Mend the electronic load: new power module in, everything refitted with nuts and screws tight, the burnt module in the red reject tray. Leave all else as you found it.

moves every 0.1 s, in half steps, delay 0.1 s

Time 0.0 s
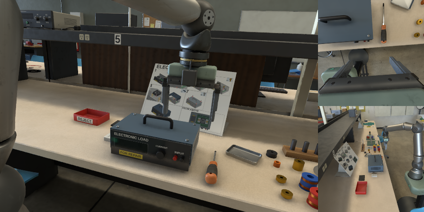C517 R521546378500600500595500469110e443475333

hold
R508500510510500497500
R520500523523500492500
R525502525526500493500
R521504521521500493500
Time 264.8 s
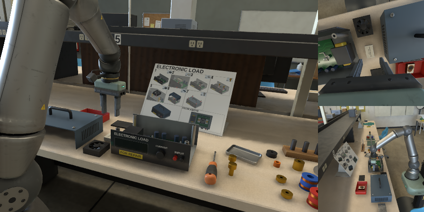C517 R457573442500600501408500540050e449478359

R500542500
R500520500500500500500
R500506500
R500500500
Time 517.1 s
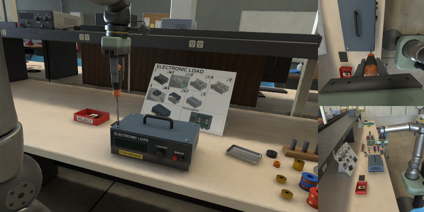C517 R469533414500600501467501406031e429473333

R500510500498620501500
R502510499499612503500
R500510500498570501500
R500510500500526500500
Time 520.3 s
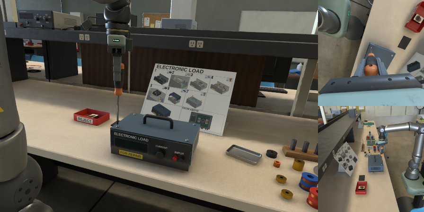C517 R469531414500600500478500597031e431473332

R502518499502484499500
R500512500500546500500
R500506500498594501500
R500506500498614501500
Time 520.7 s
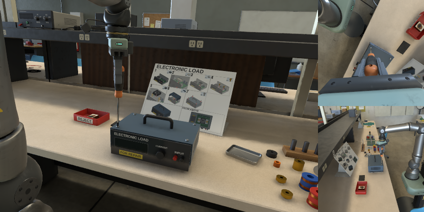C517 R469533414500600501483499599031e431473331

R499504498498618501500
R499504498498618501500
R498504501498618501500
R498504501498618501500
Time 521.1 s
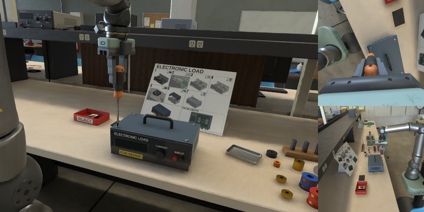C517 R469533414500600500565500576031e430473332

R498504501500620500500
R500504500500620500500
R500504500501618502500
R501504502501618502500
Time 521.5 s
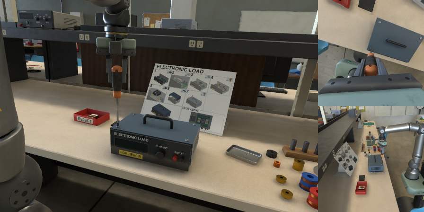C517 R469533414500600500600500497031e430473332

R499504503500618500500
R501504502500620500500
R501504502500620500500
R501504502500618500500
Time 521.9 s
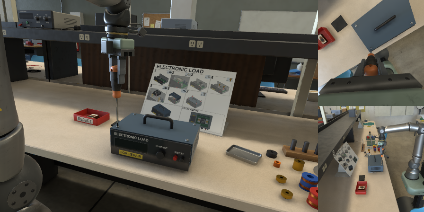C517 R469534414500600500561500421031e429473333

R503504501500618500500
R502504499502620499500
R502504499502620499500
R503504501499618498500
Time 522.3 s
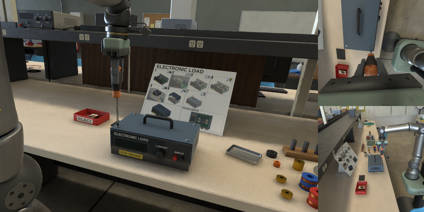C517 R469534414499600500477500403031e429473333

R503504501499618498500
R502504499499620498500
R502504499499612498500
R502504499499570498500
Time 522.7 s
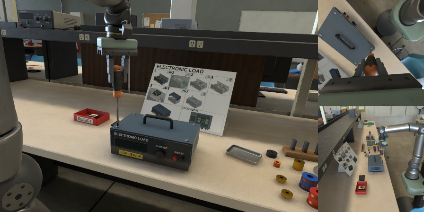C517 R469534414499600500410500456031e428473333

hold
hold
hold
R502496499
R502490499499494498500
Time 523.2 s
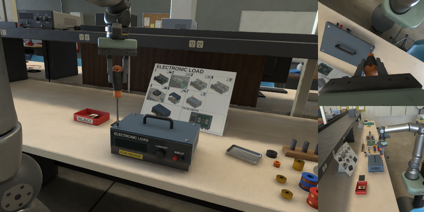C517 R469534414500600500403500475031e428473333

R502490499499452498500
R500494500500408500500
R499498503500388500500
R498500501500384500500
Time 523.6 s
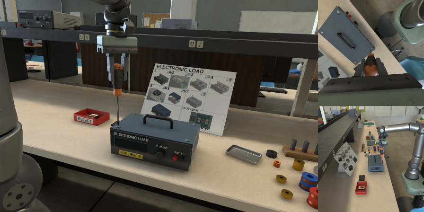C517 R469532414500600500425500434031e428473333

R500500500500384500500
R500500500500384500500
R500500500500382500500
R500500500500382500500
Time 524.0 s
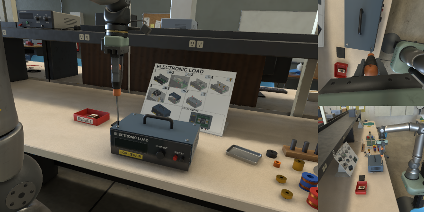C517 R469532414500600500504500400031e429473333

R499500498500384500500
R499500498500384500500
R500498500500382500500
R500498500499384498500
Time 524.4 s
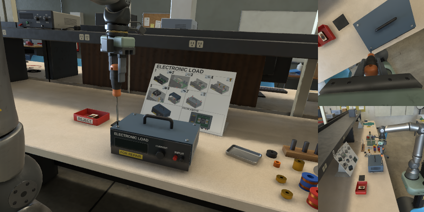C517 R469532414500600500580500440031e429473332

R500500500499384498500
R499500498500384500500
R500500500500384500500
R500500500500382500500
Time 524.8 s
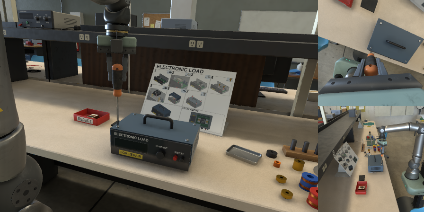C517 R469532414500600500597500524031e430473332

R500500500500382500500
R500500500500384500500
R500498500500384500500
R502498499500384500500
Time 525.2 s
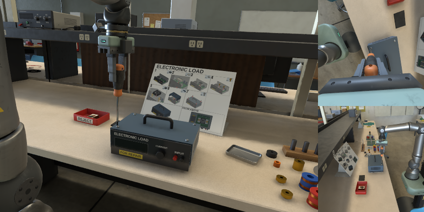C517 R469532414500600500542500591031e431473332

R502500499500382500500
R502502499500390500500
R500508500500432500500
R500514500
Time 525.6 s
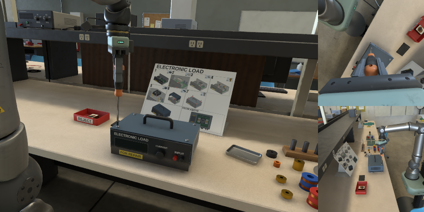C517 R469532414500600500462500593031e432473332

R500510500502496499500
hold
hold
R499510503500546500500
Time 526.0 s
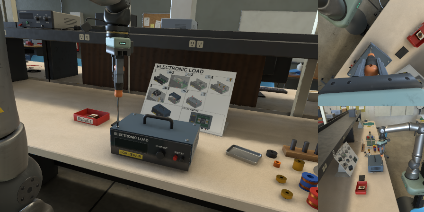C517 R469533413500600500458500591031e432473331

R499510503500592500500
R500510500500608500500
R500510500500610500500
R501510502500610500500
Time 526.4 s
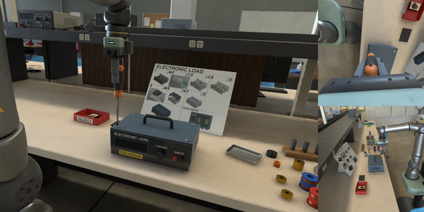C517 R469533413500600500520500598031e431473332

R501510502500610500500e490500506
R501510502499610498500
R499510503499610498500
R498506501500608500500
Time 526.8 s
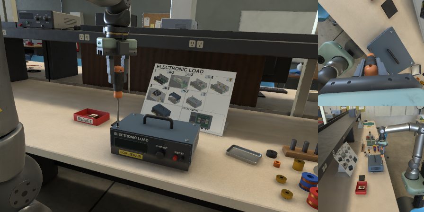C517 R469534414500600500585500552031e430473332

R500506500501610502500
R500506500501610502500
R499506503500610500500
R499506503500612500500
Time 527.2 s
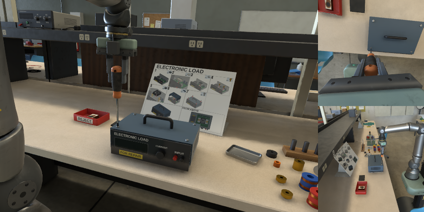C517 R469534414500600500597500476031e429473333

R501506502501608502500
R502506499503584501500
R500500500500468500500
hold
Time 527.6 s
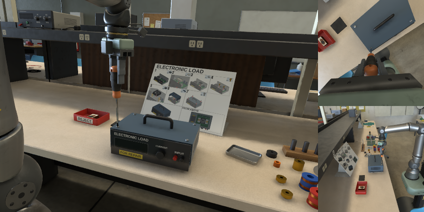C517 R469534414500600500569500428031e429473333

hold
hold
hold
R500500500500510500500
R500498500500520500500
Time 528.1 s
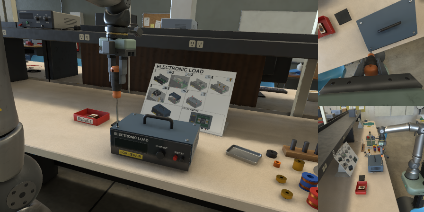C517 R469534414500600500582500443031e429473333

R500494500500516500500
R500490500
R500492500
hold
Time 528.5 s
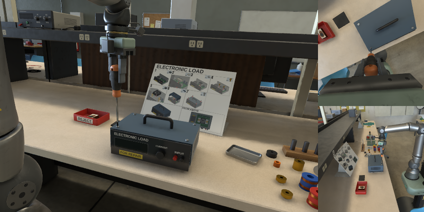C517 R469533414500600500576500435031e429473333

hold
R505482497
R516466496500498500500
R550474486500494500500
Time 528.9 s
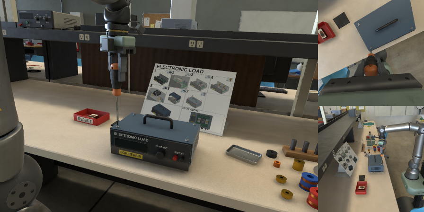C517 R469531414500600500576500435031e429473333

R583490477500488500500
R598496471500486500500
R598496471500486500500
R599496472499486498500
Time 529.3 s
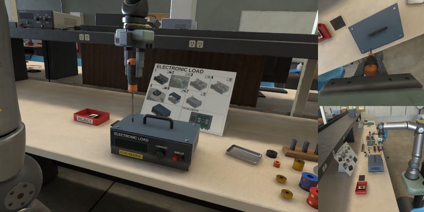C517 R485527409500600500581500441031e432473336

R599498472499486498500
R599498472502486499500
R598500471503486498500
R599502472505486497500
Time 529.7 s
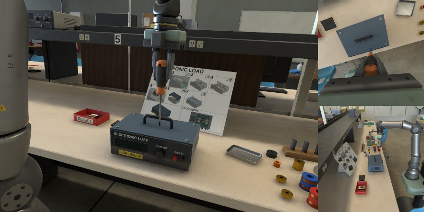C517 R507526403500600500587500451031e440474343

R597502473507486496500
R600502474507488496500
R597504473507488496500
R591512479510488494500
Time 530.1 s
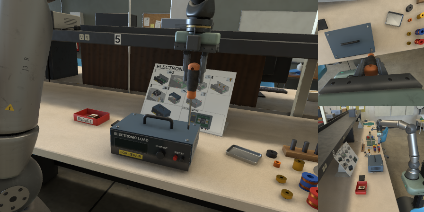C517 R528527397501600505592501460031e450476349

R580524483516488491500
R558546493526492490500
R536568507538496486500
R519582517548498483500
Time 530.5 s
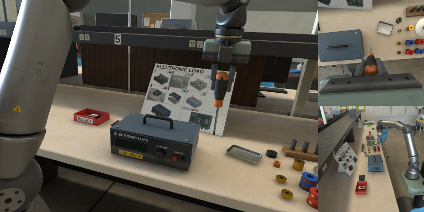C517 R546533394505598518595501468031e458478350

R507590521552500482500
R503594521555500483500
R504590519550500483500
R503580510536502487500
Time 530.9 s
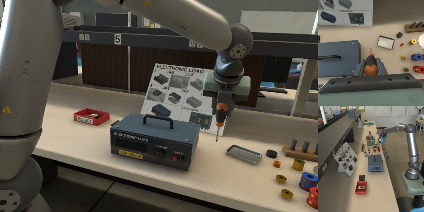C517 R549552398517583553595500470031e456477345

R498568505523502492500
R496552505
R499538503
R498520501
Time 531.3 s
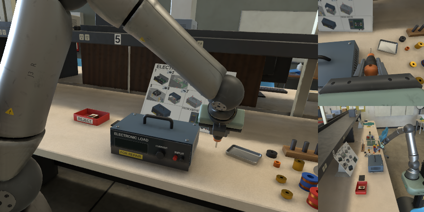C517 R550567399523570568595499469031e461478344

hold
hold
hold
R496514489502500499509
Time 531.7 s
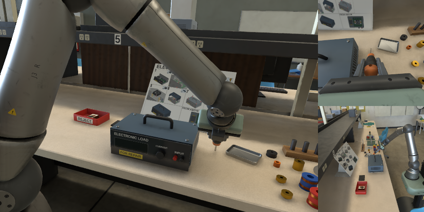C517 R550569399522570567595500469031e462479345

R492530477
R491542471
R489546472
R492550473
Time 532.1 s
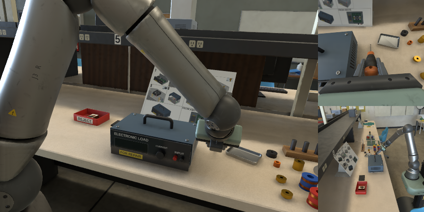C517 R548576395523569568595499469032e464479344

R492554477
R494554481498500501500
R495554482
R495546487
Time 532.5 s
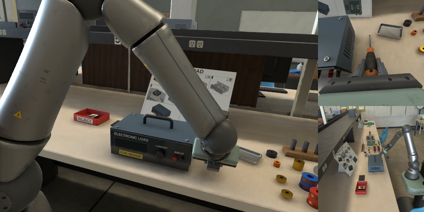C517 R546588390523569568595499469032e469481344

R498536492
R498520497
R499506498500500500510
R500500500500500500506
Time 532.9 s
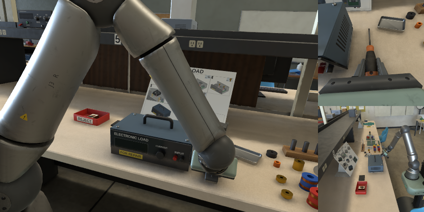C517 R546594388523570568595499469032e475484344

R500500500
hold
hold
hold
R496478489500500500508
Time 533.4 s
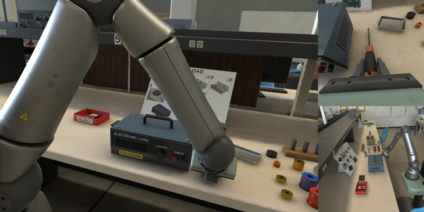C517 R546594388523570568595500469038e475484344

R492452477498500501500
R491426471492500502500
R490410474483500507500
R492402482474500510500
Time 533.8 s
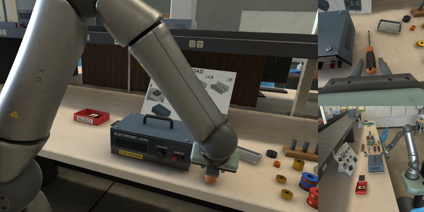C517 R544585384522571566595499469046e466480342

R497400490466500512534
R499398494461500512500
R500398491461500512500
R500402491463500511500
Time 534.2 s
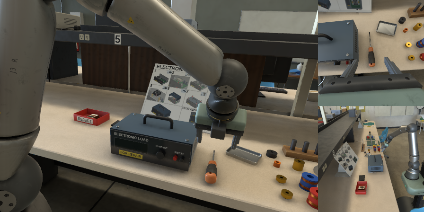C517 R543563381516587547595500469080e452475341

R498410492469500510500
R497432495477500508500
R501458497485500506500
R501482502
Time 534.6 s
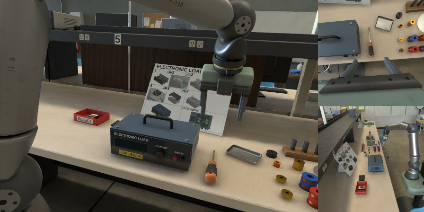C517 R542544379509596526595499468080e450475342

R500494500498500501500
R500498500
hold
hold
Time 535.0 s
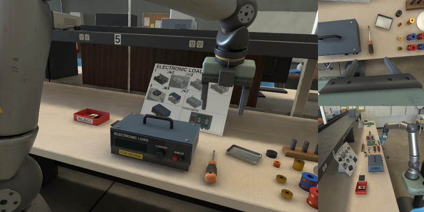C517 R543541379508597523595500468080e451475343

hold
hold
hold
hold
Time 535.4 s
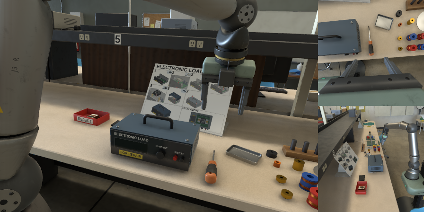C517 R543541379508597523595500468080e451475343

hold
hold
hold
hold
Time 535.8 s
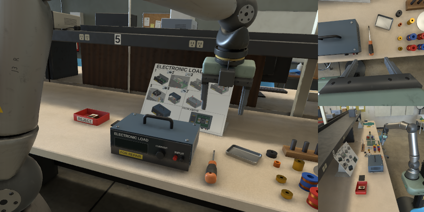C517 R543541379508597523595500468080e451475343

done
